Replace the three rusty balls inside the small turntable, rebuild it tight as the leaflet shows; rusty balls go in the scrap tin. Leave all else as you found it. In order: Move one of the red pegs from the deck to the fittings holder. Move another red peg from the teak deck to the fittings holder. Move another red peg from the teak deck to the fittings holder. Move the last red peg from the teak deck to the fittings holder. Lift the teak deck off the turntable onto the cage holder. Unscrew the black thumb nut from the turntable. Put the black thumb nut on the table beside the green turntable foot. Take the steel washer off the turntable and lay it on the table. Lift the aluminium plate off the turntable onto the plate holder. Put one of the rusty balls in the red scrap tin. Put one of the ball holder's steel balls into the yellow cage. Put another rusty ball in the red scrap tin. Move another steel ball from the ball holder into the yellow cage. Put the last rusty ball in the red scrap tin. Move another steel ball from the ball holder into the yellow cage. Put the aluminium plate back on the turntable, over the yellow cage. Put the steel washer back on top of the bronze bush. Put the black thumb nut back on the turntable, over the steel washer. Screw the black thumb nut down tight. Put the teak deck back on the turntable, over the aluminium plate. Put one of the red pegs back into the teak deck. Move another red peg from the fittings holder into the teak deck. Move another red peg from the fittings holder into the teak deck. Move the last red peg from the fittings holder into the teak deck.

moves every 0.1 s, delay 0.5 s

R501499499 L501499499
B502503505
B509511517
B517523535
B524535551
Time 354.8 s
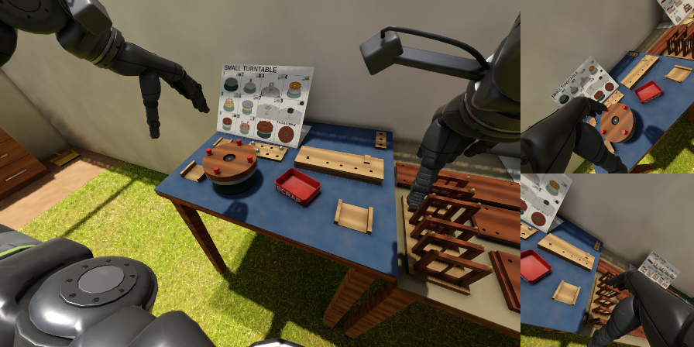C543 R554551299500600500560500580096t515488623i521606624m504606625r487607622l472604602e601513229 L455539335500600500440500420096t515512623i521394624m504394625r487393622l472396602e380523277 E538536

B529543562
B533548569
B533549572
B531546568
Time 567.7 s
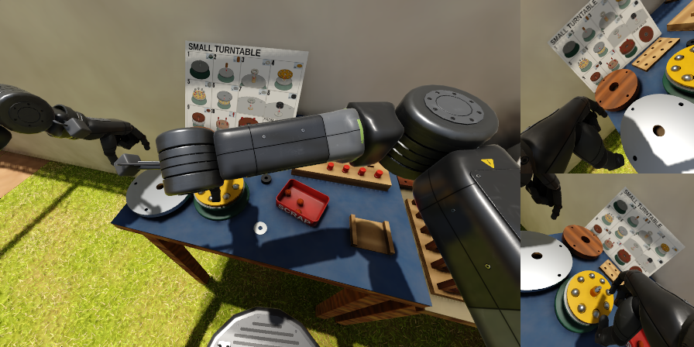C549 R473586315500600506497494600029t515516609i516578610m506543574r490541566l479539559e553537298 L410589341503600498460500408049t515498625i515410626m507457575r490459566l479461560e366549249 E506540

R478514502506489502500e491530501 L497507498498502496500
R486520501503495502500e492530500 L498506499499501497500
R493522500e495530499 L499507498
R498515499e497523499
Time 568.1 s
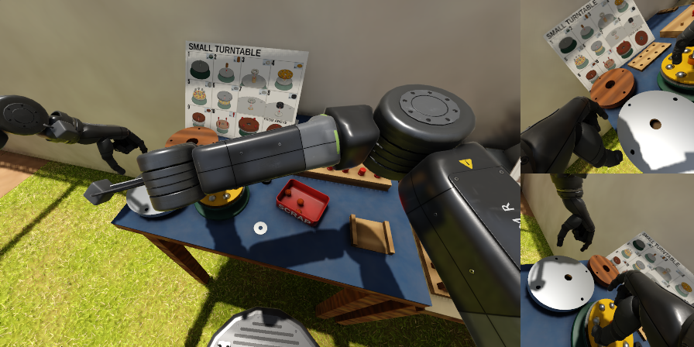C549 R453586318490597522464476590046t515505623i515589624m506543574r490541566l479539559e546538297 L407593340513599493455499411042t515493625i515416626m506457574r490460566l479461559e366549248 E506540

Re498511499
hold
hold
hold
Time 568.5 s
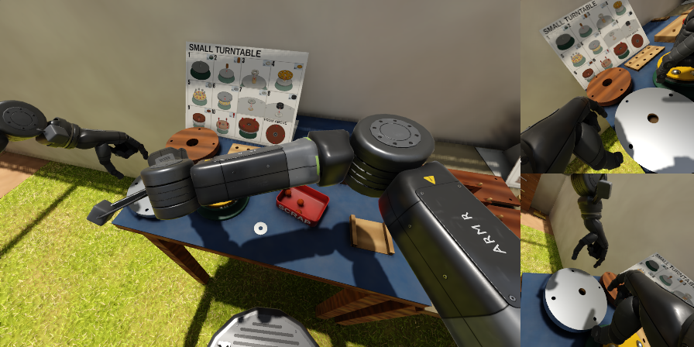C549 R443590320482594529450466580047t515505624i515589624m506543574r490541566l479539559e543549298 L406597339519598489452500412047t515495624i515411625m506457574r490460566l479461560e366550249 E506540

hold
hold
R500509499500499500500e498514498 L501509499
R500519499e498527497 L502519498
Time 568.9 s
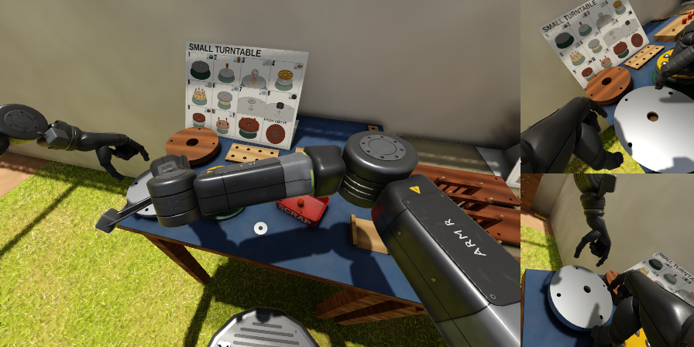C549 R442594320482594529450465580047t515504624i515589624m506543574r490541566l479539559e543555297 L406598339519598489452500413047t515495624i515411625m506457574r490460566l479461560e366550249 E506540

R499525500e497530496 L502525498
R499521501e496527495 L503522497
R496512502e494520495 L505512496
R495505502e493515496 L507505493500498500500
R494500502e491507497 L508499493500497501500
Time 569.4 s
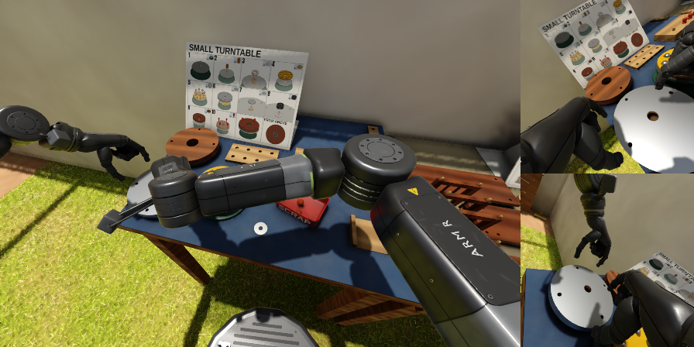C549 R442597320481594529450466579047t515504624i515589624m506543574r490541566l479539559e543556297 L406600339519598489452500413047t515495624i515411625m506457574r490460566l479461560e366551249 E506540

R494499503t499500500 L508498493500497501500
R494498503t499501500 L509498494500498500500
R494498504t500503500 L510498493i501502501
R494498504t502505500 L511498493500499499500t505500501
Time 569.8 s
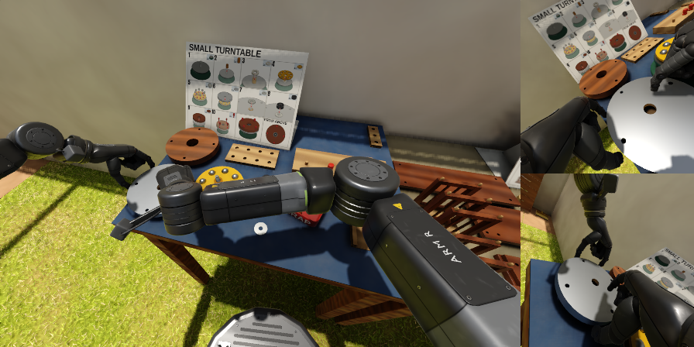C549 R441604321481594529449466579047t515504624i515589624m506543574r490541566l479539559e543567296 L407608338519598489452500413047t515495624i515411625m506457575r490460566l479461560e366552249 E506540

R494499505t504508500 L512499492500499500500t507500501
R495499504t505510500 Lt509499501i505507501
Rt507513500 L510499494t508495501i504507501m500500499r500500499
Rt508515499 Lt507490501i504512502m500500497r500500497l500500498
